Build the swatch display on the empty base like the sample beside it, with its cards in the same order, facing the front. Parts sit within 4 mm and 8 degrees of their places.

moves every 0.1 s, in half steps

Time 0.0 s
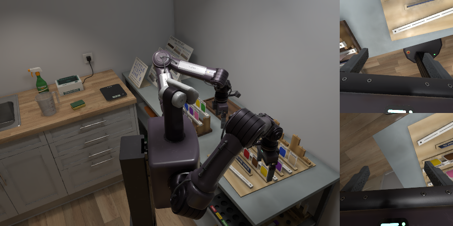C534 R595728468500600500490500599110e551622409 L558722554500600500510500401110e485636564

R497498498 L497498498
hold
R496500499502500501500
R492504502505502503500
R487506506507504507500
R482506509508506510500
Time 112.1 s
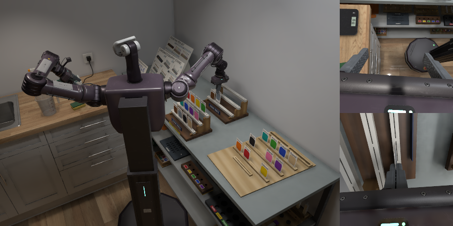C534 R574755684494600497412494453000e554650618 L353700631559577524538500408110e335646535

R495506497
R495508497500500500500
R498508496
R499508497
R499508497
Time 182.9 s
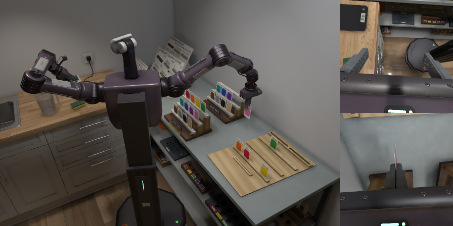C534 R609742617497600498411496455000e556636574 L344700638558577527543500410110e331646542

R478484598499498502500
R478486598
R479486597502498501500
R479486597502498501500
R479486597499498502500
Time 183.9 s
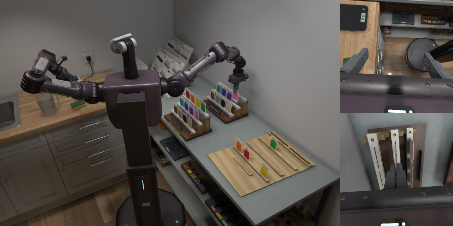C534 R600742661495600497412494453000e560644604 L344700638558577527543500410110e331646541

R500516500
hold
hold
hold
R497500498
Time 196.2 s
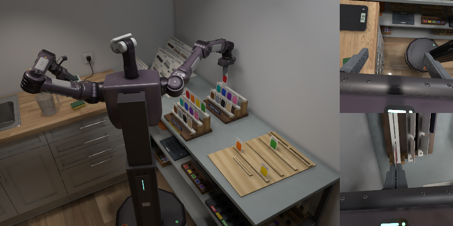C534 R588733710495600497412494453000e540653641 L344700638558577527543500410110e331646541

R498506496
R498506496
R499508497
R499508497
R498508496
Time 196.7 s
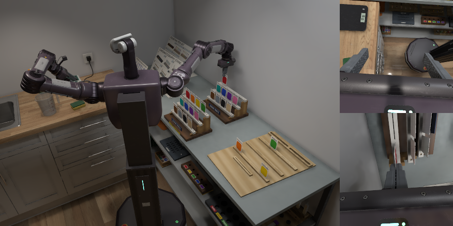C534 R588735710495600497412494453000e541654641 L344700638558577527543500410110e331646541

R496508495
R496508495
R498508496
R497508498
R497506498
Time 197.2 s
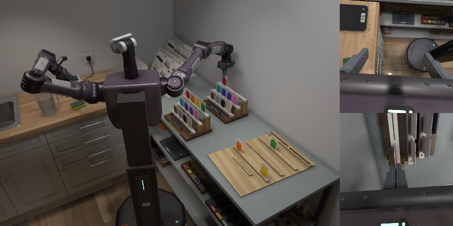C534 R587738709495600497412494453000e541655641 L344700638558577527543500410110e331646541

R498502496
hold
hold
R499498497500500500500
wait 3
R499500497500500500520
hold
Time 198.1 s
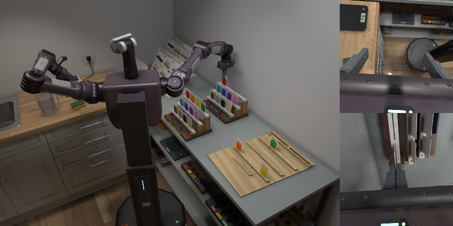C534 R587738709495600497412495453000e541654641 L344700638558577527543500410110e331646541

hold
hold
hold
hold
R499494497
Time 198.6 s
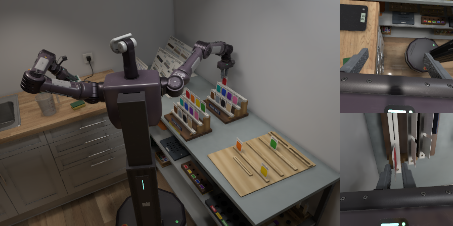C534 R587738710495600497412494453020e541655641 L344700638558577527543500410110e331646541

R499478497499500502500
R501460496
R502450479
R504448457
R507472428
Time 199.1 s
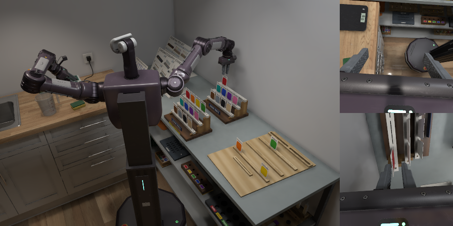C534 R588728704495600497412494453020e540648637 L344700638558577527543500410110e331646541

R507508403501500498500
R508530395501502498500
R507536396
R508536397500502500500e529476435
R508536397e540488426
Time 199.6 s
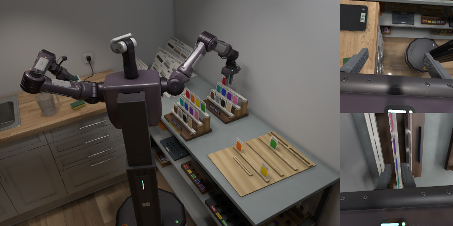C534 R591736675496600498411495454020e545634619 L344700638558577527543500410110e331646541

R507536396498502499500e543498421
R507534396499502497500e533498426
R507534396
R505534395
R507534396
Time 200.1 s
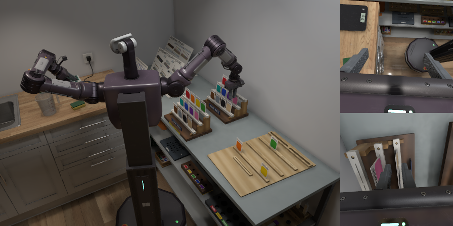C534 R592747647497600498411496455020e553633598 L344700638558577527543500410110e331646542

R508534397501502498500
R507534396e497492457
R507534396e496492466
R507534396498502499500e498496467
R507536396499502497500e499500468
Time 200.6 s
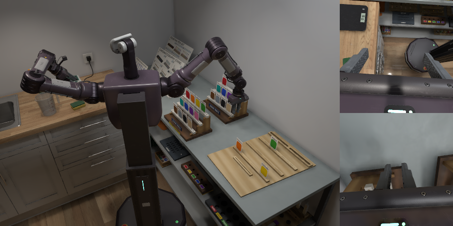C534 R595757618498600499410497456020e553631586 L344700638558577527543500410110e331646542

R508534397e500500471
R507532396501502498500e501502474
R500526395e497500476
R497514392e491492484
R490500392501502498500e484484484
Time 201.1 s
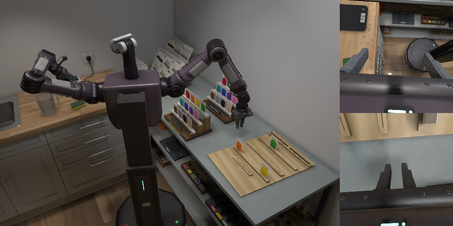C534 R595764589499600499409499458020e552631579 L344700638558577527543500410110e331646542

R482486394
R475476397
R473472400e472476498
R479488426500502500500e490488522
R490506457e508504527
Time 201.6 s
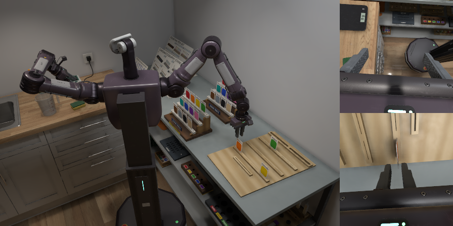C534 R589759565500600500409500459020e547626577 L344700638558577527543500410110e331646542

R495512482500500500500e512508518
R501506496
hold
hold
hold
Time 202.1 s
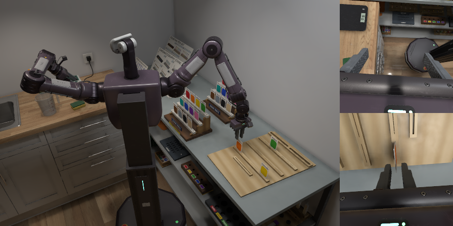C534 R589761564500600500409500459020e548627579 L344700638558577527543500410110e331646542

hold
R501516498e514512512
R501532498e527524520
R500538500e529526514
R502534501
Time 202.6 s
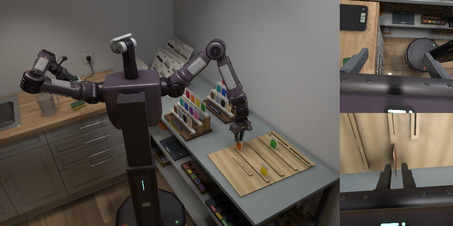C534 R589767564500600500409500459020e553631582 L344700638558577527543500410110e331646542

R500520500
hold
hold
R498498499500500500480
hold
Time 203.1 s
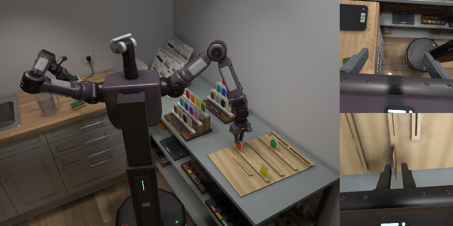C534 R589769564500600500409500459020e554633582 L344700638558577527543500410110e331646542

hold
hold
hold
hold
R500496500
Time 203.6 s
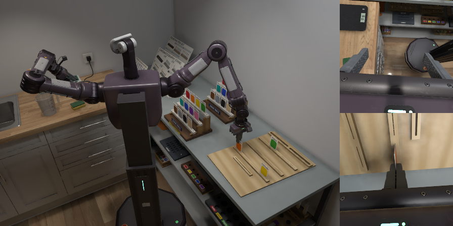C534 R589769564500600500409500459000e554633582 L344700638558577527543500410110e331646542

R500478500
R502458504
R519452529
R536456558
R548464575499498502500
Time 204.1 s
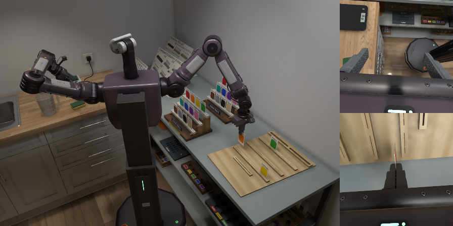C534 R594758573500600500409500459000e549627584 L344700638558577527543500410110e331646542

R554472584
R557476588
R555476587500498500500
R551474586
R547472589501498503500
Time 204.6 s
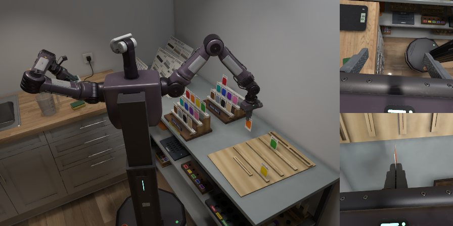C534 R609751598499600499410498457000e550628590 L344700638558577527543500410110e331646542

R540470591
R532470596e507512536
R522468596500498500500
R511468599
R501466599500498500500
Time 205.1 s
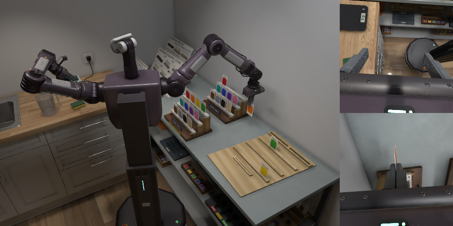C534 R616742626497600498410497456000e552631599 L344700638558577527543500410110e331646542

R491466597
R482466596
R475466596501498503500
R470464595
R468466594
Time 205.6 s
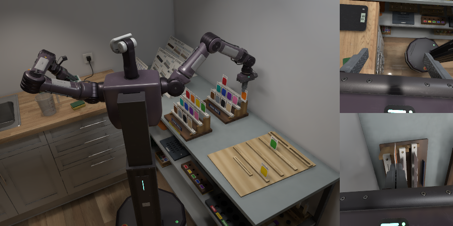C534 R610733653496600498411496455000e549632609 L344700638558577527543500410110e331646542

R467466593500498500500
R467466593
R468466594
R468466594501498503500
R467470593
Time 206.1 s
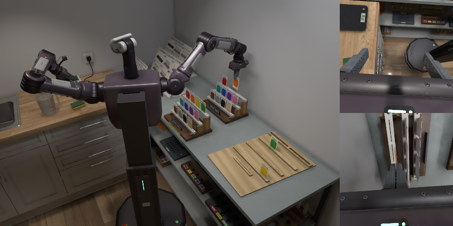C534 R601724680495600497412494453000e545636621 L344700638558577527543500410110e331646541

R468478592
R475506574500500500500
R483534551
R491546525
R497542508
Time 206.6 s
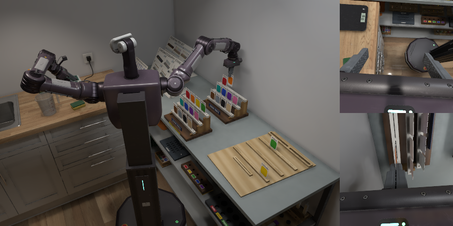C534 R596730696495600497412494453000e543645632 L344700638558577527543500410110e331646541

R501524498
R499506497
hold
hold
hold
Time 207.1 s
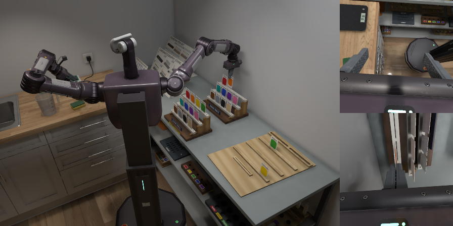C534 R596732696495600497412494453000e544646633 L344700638558577527543500410110e331646541

hold
R501498496
R500498493
hold
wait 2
R498500499499498502500
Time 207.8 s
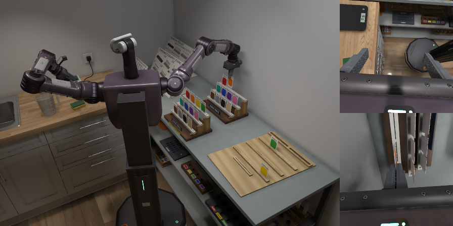C534 R596732695495600497412494453000e544646632 L344700638558577527543500410110e331646541

R497502498
R495506497
R496506495
R499506497
R499508497
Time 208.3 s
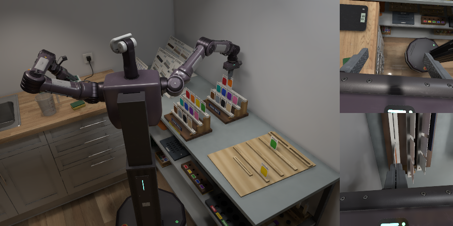C534 R595734695494600497412493452000e544647633 L344700638558577527543500410110e331646541

R499508497
R497508498
R497508498
R496508495
R496508495
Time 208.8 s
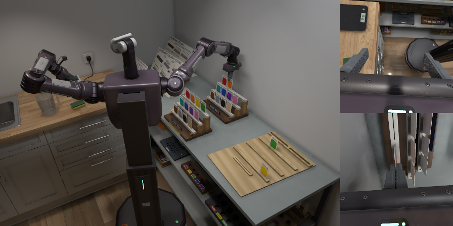C534 R595737695495600497412494453000e545647633 L344700638558577527543500410110e331646541

R498508496
R498506496
hold
hold
R497500498499500502520
hold
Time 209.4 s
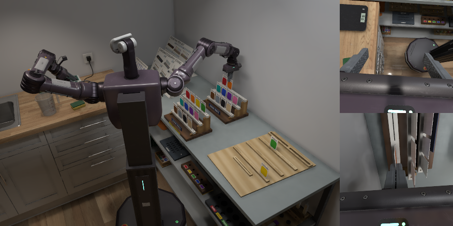C534 R595738695495600497412494453000e545648633 L344700638558577527543500410110e331646541

hold
R498500496
hold
hold
R499486497
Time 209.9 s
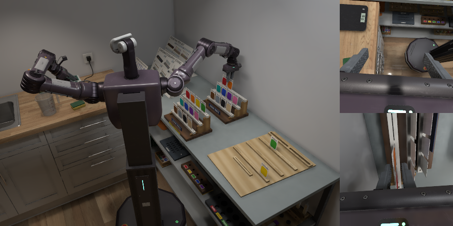C534 R595738695494600497412493453020e545648633 L344700638558577527543500410110e331646541

R501466498
R506454484
R510454459
R515470431501502498500e495454461
R519496410
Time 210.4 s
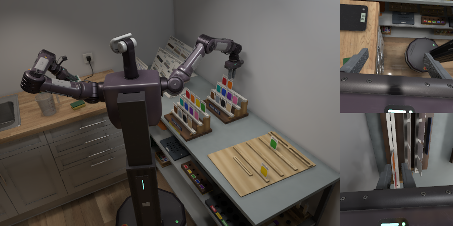C534 R597729687495600497412494453020e544640627 L344700638558577527543500410110e331646541

R522512399
R522518399500502500500
R522518399
R522518399
R522518399499500497500
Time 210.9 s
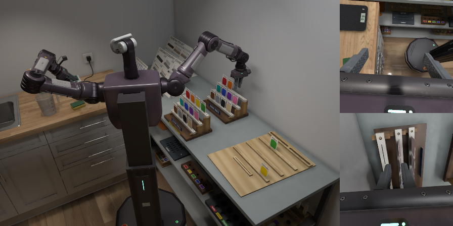C534 R603734659495600498411494454020e547632612 L344700638558577527543500410110e331646542

R521516396e501482462
R521516396500502500500e501486467
R522516399500502500500
R522518399
R520518398
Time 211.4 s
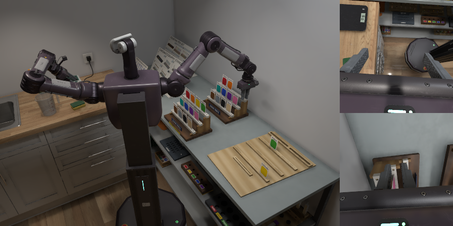C534 R610739631496600498411495455020e548629601 L344700638558577527543500410110e331646542

R517516398501502498500
R515514397
R512514395e502498475
R509512396
R508512397499502497500
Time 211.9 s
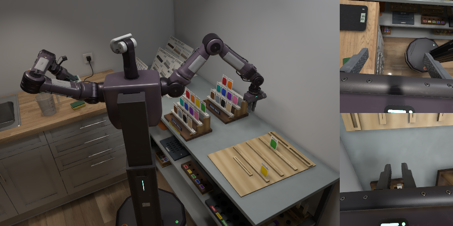C534 R614744603496600499411496455020e550628592 L344700638558577527543500410110e331646542

R507512396
R503510394
R500510395
R498510395501502498500
R496508394e507508471
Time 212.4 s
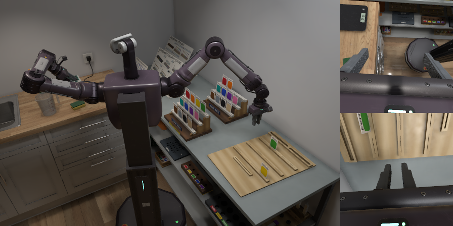C534 R615747574498600499410498457020e551629582 L344700638558577527543500410110e331646542

R496508394
R496508394
R495508396
R495508396501502498500
R495508396
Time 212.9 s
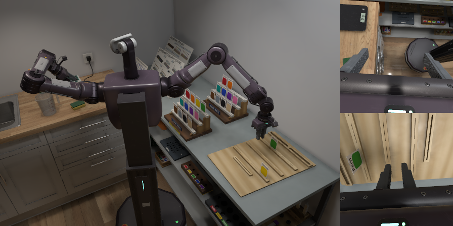C534 R614749545499600500409499457020e554634572 L344700638558577527543500410110e331646542

R495508396
R495508396
R497510397499502497500
R497518414
R497528440e502532458
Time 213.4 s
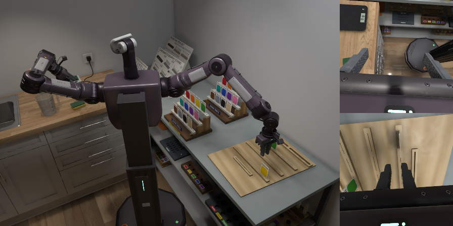C534 R613753517500600500409500459020e555642558 L344700638558577527543500410110e331646542

R498534467e498526463
R499536487e498522470
R499526497e501516481
R500512500
hold
